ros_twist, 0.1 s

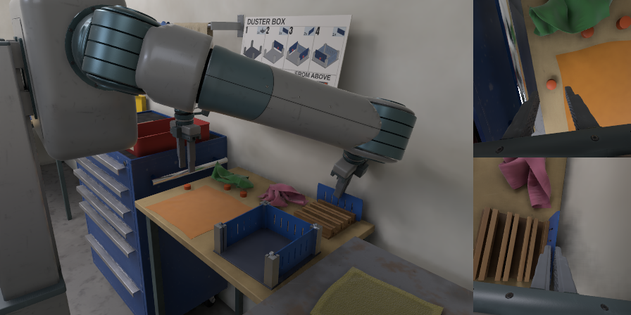R 746 -147 932, 23 37 -90, 95 11 29, 6. L 431 300 941, 0 0 -100, 12 -99 0, 50. Base. Camera -95 -774 1428, 54 77 -36, 82 -57 1

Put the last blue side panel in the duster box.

right_twist: {linear: {x: -0.004, y: 0.001, z: 0.024}, angular: {x: 0.00, y: 0.00, z: 0.00}}
right_gripper: {position: 0.000}
left_twist: {linear: {x: -0.004, y: 0.001, z: 0.002}, angular: {x: 0.00, y: 0.00, z: 0.00}}
left_gripper: {position: 0.050}
cmd_vel: {linear: {x: 0.000, y: 0.000}, angular: {z: 0.00}}
